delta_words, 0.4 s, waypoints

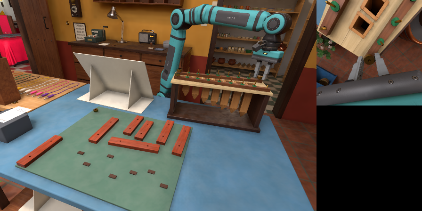R 496 238 791, 0 100 0, -59 0 81, 29. Base. Camera 1248, 2 47 88, 100 -4 0

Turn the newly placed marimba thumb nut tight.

R left 1 ccw 56
